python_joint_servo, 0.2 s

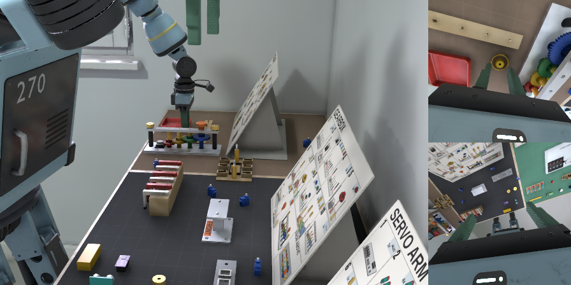R joints 116 14 -69 85 -77 115 -103, 430 -42 479, 0 0 -100, 0 -100 0, 110. L joints 15 104 -66 87 122 -32 -22, 167 693 52, 0 0 -100, 14 -99 0, 35. Torso joints 499. Base. Camera 650 -871 600, -22 91 -35, 97 24 0
right.servo_j([2.023, 0.241, -1.199, 1.488, -1.352, 2.008, -1.802])
right.gripper.move(0.110)
left.servo_j([0.269, 1.808, -1.157, 1.519, 2.125, -0.551, -0.383])
left.gripper.move(0.035)
torso.move(0.499)
base.move(0.000, 0.000, 0.000)

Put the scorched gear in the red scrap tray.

left.servo_j([0.264, 1.803, -1.153, 1.519, 2.114, -0.547, -0.373])
